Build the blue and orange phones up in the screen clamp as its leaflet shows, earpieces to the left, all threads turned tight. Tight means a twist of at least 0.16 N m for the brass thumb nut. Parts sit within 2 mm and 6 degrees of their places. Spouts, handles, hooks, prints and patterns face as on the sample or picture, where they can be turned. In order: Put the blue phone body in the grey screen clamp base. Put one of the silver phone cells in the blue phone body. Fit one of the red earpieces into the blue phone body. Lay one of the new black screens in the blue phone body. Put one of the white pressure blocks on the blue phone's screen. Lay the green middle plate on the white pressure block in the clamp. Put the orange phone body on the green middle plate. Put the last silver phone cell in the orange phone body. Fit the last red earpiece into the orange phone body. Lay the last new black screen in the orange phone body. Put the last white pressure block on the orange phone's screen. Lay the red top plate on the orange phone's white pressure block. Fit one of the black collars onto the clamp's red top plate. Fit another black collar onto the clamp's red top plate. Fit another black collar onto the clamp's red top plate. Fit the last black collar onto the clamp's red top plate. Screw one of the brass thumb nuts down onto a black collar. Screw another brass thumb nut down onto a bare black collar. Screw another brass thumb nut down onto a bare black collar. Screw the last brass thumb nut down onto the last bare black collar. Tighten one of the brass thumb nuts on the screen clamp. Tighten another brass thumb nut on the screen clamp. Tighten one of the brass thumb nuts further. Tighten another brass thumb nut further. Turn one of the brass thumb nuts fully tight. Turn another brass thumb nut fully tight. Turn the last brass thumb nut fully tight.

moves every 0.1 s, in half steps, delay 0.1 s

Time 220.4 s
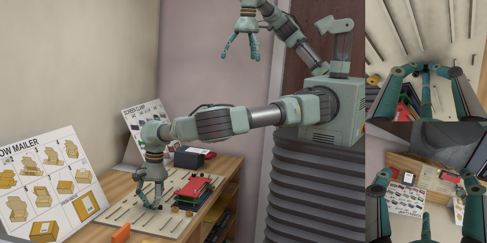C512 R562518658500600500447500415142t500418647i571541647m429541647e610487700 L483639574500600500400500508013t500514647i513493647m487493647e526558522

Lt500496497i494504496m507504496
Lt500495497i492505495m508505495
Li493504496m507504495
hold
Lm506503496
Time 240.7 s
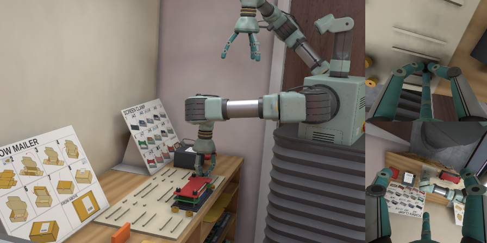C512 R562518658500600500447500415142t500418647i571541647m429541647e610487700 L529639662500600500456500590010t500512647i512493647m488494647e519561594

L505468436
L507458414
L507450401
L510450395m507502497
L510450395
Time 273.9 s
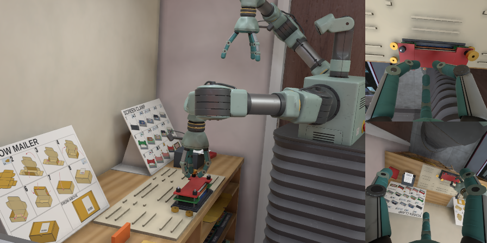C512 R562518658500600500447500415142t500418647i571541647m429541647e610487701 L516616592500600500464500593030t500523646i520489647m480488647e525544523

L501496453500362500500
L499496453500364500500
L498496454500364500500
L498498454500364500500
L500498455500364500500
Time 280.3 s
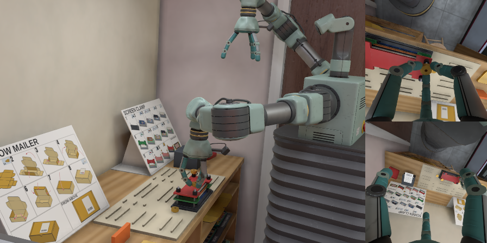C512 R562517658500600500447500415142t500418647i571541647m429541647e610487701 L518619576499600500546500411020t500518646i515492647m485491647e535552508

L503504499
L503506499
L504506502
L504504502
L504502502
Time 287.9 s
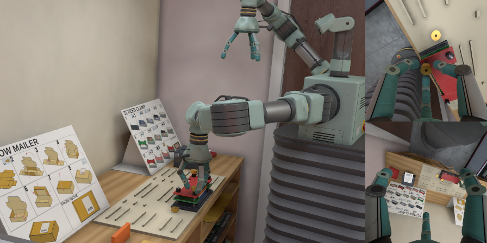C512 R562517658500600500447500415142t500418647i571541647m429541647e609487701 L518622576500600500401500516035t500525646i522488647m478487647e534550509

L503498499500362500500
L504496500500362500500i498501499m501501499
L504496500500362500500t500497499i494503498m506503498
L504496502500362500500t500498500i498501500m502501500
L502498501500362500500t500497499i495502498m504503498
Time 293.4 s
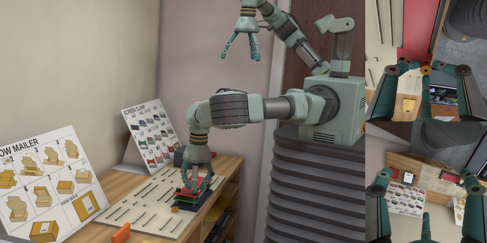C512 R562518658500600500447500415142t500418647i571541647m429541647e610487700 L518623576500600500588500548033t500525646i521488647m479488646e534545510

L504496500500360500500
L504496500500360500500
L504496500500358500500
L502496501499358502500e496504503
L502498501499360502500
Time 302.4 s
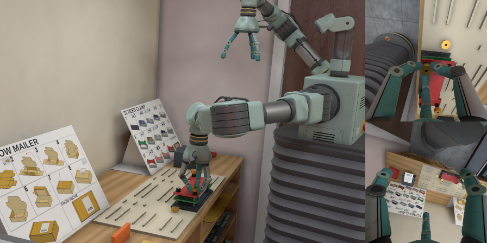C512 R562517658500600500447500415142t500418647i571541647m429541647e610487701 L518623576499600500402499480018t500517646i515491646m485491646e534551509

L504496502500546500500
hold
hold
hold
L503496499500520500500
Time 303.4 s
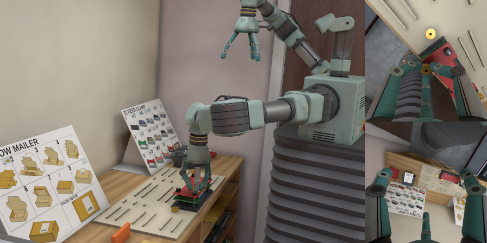C512 R562517658500600500447500415142t500418647i571541647m429541647e610487701 L518623576500600500412500547018t500517646i515491646m485491646e534550509

L504496502499622502500
L504496502500622500500
L504496502498622499500
L504496502500618500500
L504496502500600500500
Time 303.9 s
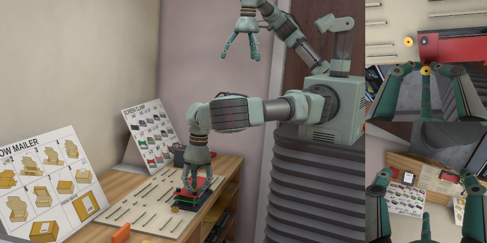C512 R562517658500600500447500415142t500418647i571541647m429541647e610487701 L518623576500600500487500599018t500517646i515491646m485491646e534548509

L504496500500576500500i486512491m515509492
L504496500500544500500
L504496500500520500500
hold
hold
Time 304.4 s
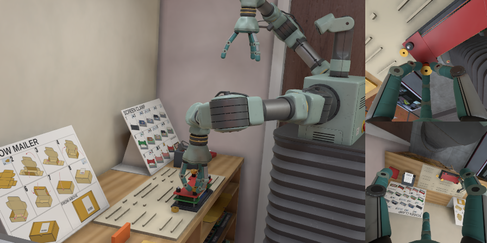C512 R562517658500600500447500415142t500418647i571541647m429541647e610487701 L518623576500600500540500591018t500517646i515491646m485491646e534547509

hold
L504496502500520500500
L504496502500546500500
L504496502500580500500e496490507
L504496502499602502500
L504496502499616502500
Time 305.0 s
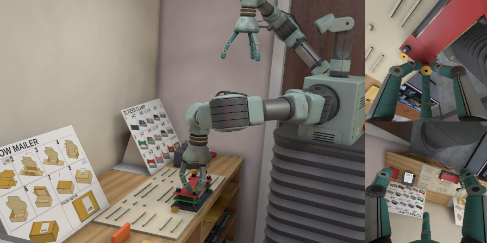C512 R562517658500600500447500415142t500418647i571541647m429541647e610487701 L518623576500600500556500583018t500517646i515491646m485491646e534547509

L504496502498620499500
L504496500498622499500
L504496500498622499500e496488509
L504496500500622500500
L504496500500618500500
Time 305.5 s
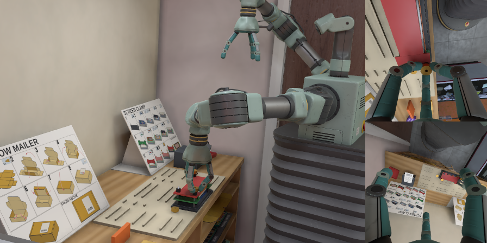C512 R561517658500600500447500415142t500418647i571541647m429541647e610487701 L518623576500600500600500497018t500517646i515491646m485491646e533545510

L504494500500600500500i486513491
L504496500500576500500
L504496500500544500500
L504496500500520500500
hold
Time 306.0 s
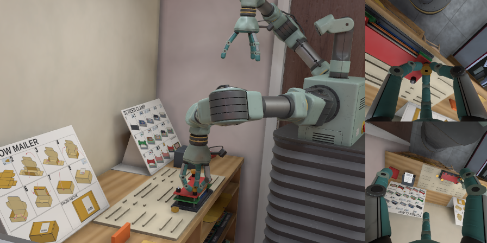C512 R562517658500600500447500415142t500418647i571541647m429541647e610487700 L518623576500600500574500433018t500517646i515491646m485491646e533543510

hold
hold
L503496499499492502500t500494497i493507496m508505496
L503496499499482502500t500501500i499500500m501500500
L504496500500462500500t500501500i501499500m499499500
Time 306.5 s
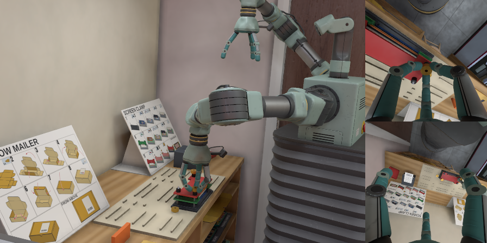C512 R562517658500600500447500415142t500418647i571541647m429541647e610487700 L518623576499600500574501432019t500518646i515491647m485491646e533543510

L504496500500440500500t500502500i502499500m497499500e496496503
L503496499500408500500t500503500i503498500m497499500
L502496501500382500500t500505500i505497500m496499500
L502498501500368500500
L502498501500362500500t500503500
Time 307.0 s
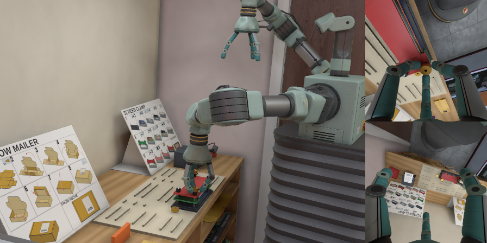C512 R562518658500600500447500415142t500418647i571541647m429541647e609487701 L518623576500600500599500490029t500523646i520489647m480489647e533544510

L502496501502362501500
L503496499502360501500
L504496500502360501500
Re497502496 L504498502500360500500e498504504
L504498502500362500500
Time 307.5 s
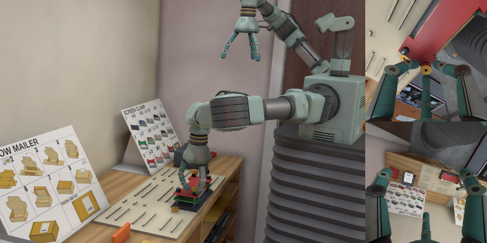C512 R562517658500600500447500415142t500418647i571541647m429541647e609487701 L518623576500600500564500577033t500525646i522488647m479488647e534547509

L502496501500362500500
L502496501499362502500
L502496501499360502500
L504498500500360500500
L504498500502360501500
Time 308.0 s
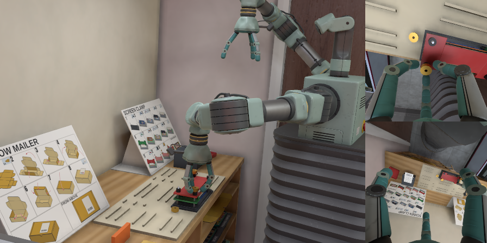C512 R562517658500600500447500415142t500418647i571541647m429541647e609487701 L518623576500600500451500587033t500525646i522488647m479488647e534549509

L503498499502362501500e497504501
L502496501500362500500
L502496501500362500500
L504496502500360500500
L504498502500360500500
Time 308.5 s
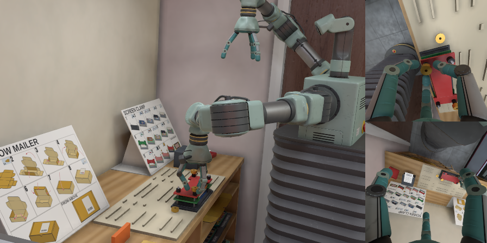C512 R562517658500600500447500415142t500418647i571541647m429541647e610487701 L518623576500600500400500507033t500525646i522488647m479488647e534550509

L504498502500360500500i499501500m501500500
L503496499500362500500t500497499i495503498m505503498
L503496499500362500500t500499500i499501500m501500500e498506504
L503496499501362503500t500497499i495503498m505503498
L502498501501364503500t500498501i498501501m501501501
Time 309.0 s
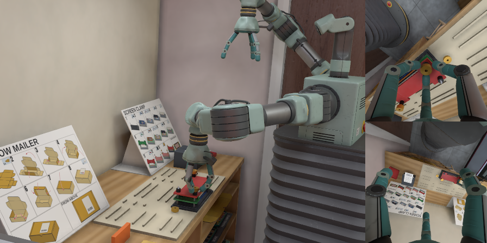C512 R562518658500600500447500415142t500418647i571541647m429541647e610487701 L518623576500600500458500409028t500523646i519489646m481489646e535553509

L504498502500384500500t500497501i497502501m503502501
L504498502500412500500t500497501i501499501m502501501
L504496502500454500500t500495500m504503500
L503496499500488500500t500494500m500500499
L503496499500522500500t500497499i496502499m504502498
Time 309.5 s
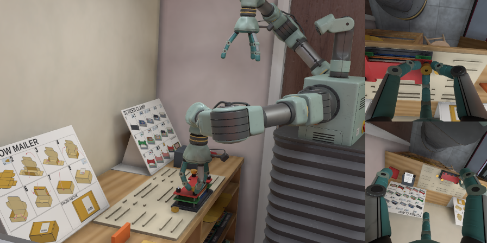C512 R562517658500600500447500415142t500418647i571541647m429541647e610487700 L518623576499600500527500404023t500519647i518490647m484490647e535554509

L504498500500548500500t500495497i491505497m508505496
L504498502500578500500t500492495i488507494m513508493e495490506
L504496502500602500500i489507494m514507493
L504496502500616500500
L504496502500622500500i491508495m514504494
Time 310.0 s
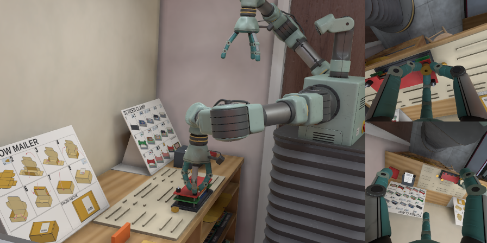C512 R562517658500600500447500415142t500418647i571541647m429541647e610487701 L518623576500600500476500403019t500517646i514490646m484493646e535553509

L503496499500622500500
L503496499500622500500i492508495
L503496499499622502500
L504496502499618502500e495490506
L504496502499600502500
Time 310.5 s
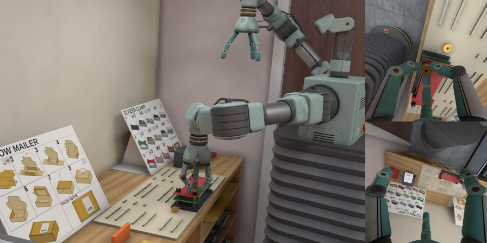C512 R562517658500600500447500415142t500418647i571541647m429541647e610487701 L518623576500600500407500464019t500517646i515490646m484492646e535552509

L502496501498578499500
L503496499500546500500
Lt500491496i490509494m516504493
Lt500489495i489511493m518505492
Lt499488494i487512492m519506490
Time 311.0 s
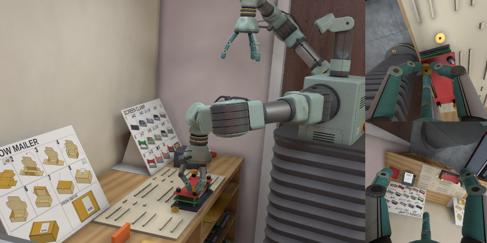C512 R562518658500600500447500415142t500418647i571541647m429541647e609487701 L518623576500600500400500508019t500517646i514490646m485492646e534550509

Lm518507491
L502496501500504500500
L502496501500522500500t499488494i488512492
L502496501500546500500
L502496501499578502500
L502496501499602502500
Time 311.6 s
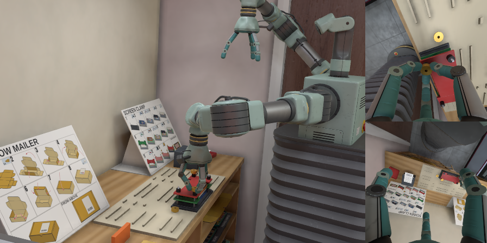C512 R562517658500600500447500415142t500418647i571541647m429541647e609487701 L518623576500600500402500520018t500517646i514490646m485491646e534550509

L502496501497616501500
Re497502496 L502496501498620499500e495486506
L504496502500622500500
L504496502500622500500
L504496502500624500500
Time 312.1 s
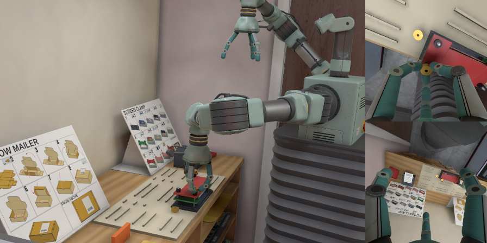C512 R562518658500600500447500415142t500418647i571541647m429541647e610487701 L518623576500600500452500588018t500517646i514490646m485491646e534548509

L504496502500620500500
L504496502500602500500t499488495i489514492
L504496502500578500500
L504496500500546500500
L504496500
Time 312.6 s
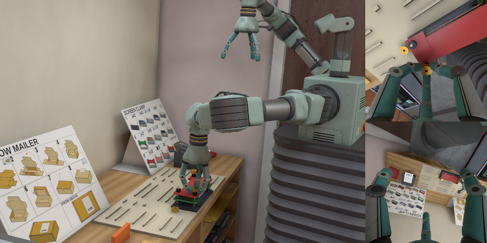C512 R562517658500600500447500415142t500418647i571541647m429541647e610487701 L518623576500600500534500594019t500518646i513489646m484493646e534547509

hold
Lt499488494i488511492m520504490
hold
L503496499499504502500
L503496499499522502500
L503496499500546500500e497492505
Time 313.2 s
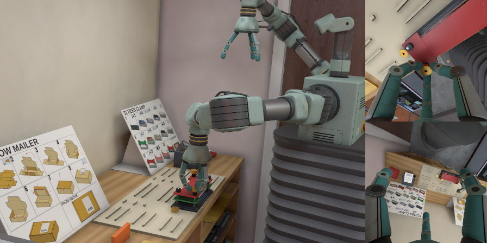C512 R562517658500600500447500415142t500418647i571541647m429541647e610487701 L518623576500600500543500590018t500517646i515493646m484493646e534547509

L503496499500578500500t499488494i488510492m520503490
L502496501500602500500t499489495i486512492m519501492
L502496501499618502500t499489495m519499492
L502496501499622502500t499489494i488516491m520497492
L499496502500624500500t499489495i490520491m521494493e496486509
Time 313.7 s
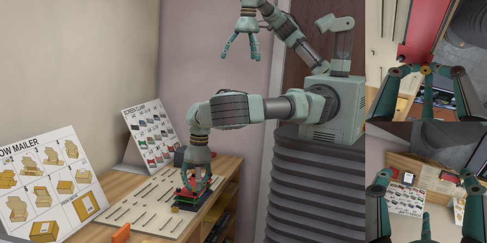C512 R562517658500600500447500415142t500418647i571541647m429541647e609487701 L518623576500600500590500543018t500516646i513485646m484499645e534546510

L498496504500624500500t499489495i492524490m520492493
L502496505498624499500t498489495i493524491m517495493
L505496507499620502500t498488494
L507498504498602499500t498487493i492521491m514503493
L508498502500578500500t498486493i493520492m510507494
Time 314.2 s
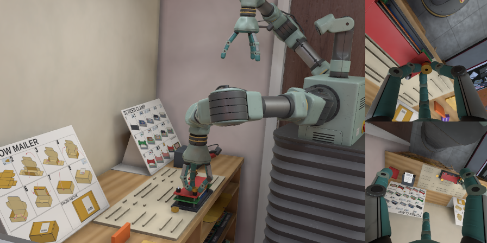C512 R561518658501600500447500415142t500418647i571541647m429541647e610487701 L517623576499600500587501452018t500520647i511488645m494486644e533544510

L507498499500546500500t499485493i495519492m503511497
Lt499485493i492513493m506512496
Lt499485493i492512493m507512495
Lt499485493m508513494
Lt499485493i492511493
L504498496t499489495i493507496m507508496
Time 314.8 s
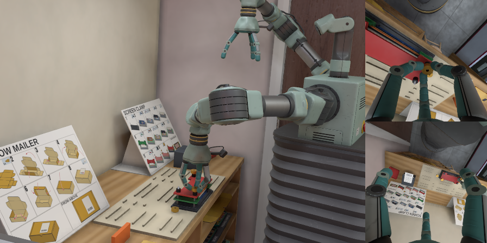C512 R562517658500600500447500415142t500418647i571541647m429541647e610487700 L518623577499600500571501429018t500519647i514494645m490487645e533543511

L504498496498492499500t500496499i498503499m502503499
L504498496498482499500t500501500i501500500m499500500
L504498497498464499500t500502500i502500500m498499500
L505500498500446500500t500504500i502500499m497499500
L505498498500418500500t500505500i503499499m496499500e498504504
L504498500502394501500t500503500i504497500m492500501
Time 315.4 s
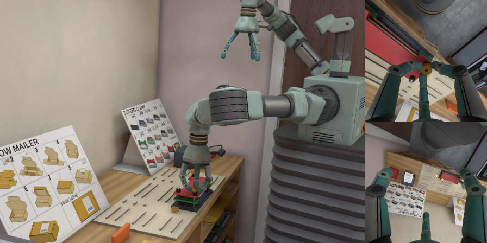C512 R562517658500600500447500415142t500418647i571541647m429541647e610487700 L518623576500600500583500444023t500522647i517492646m489485645e533544510

L502496501500380500500i505495501m491500501
L502496501502374501500i503496501m493502501
L502496501500374500500
L503498499500374500500t500499500m499502500e498504499
L502498501500374500500t500495498i495502498m504504498
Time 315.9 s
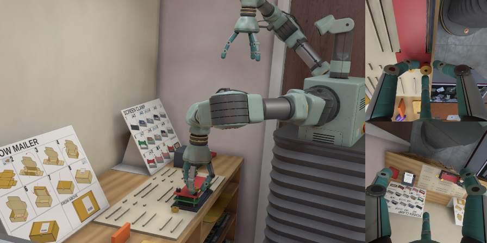C512 R562517658500600500447500415142t500418647i571541647m429541647e610487700 L518623576500600500595500531034t500525647i522488646m479486646e534546510

L502498501502374501500t500499500i498501500m501502500
L504498502502374501500t500496499i496503499m505503499
L504496500500378500500t500499501i500500501m501501501
L504496500500398500500t500496501i498501501m503502501
L503496499499422502500t500496501i498501501m503502501
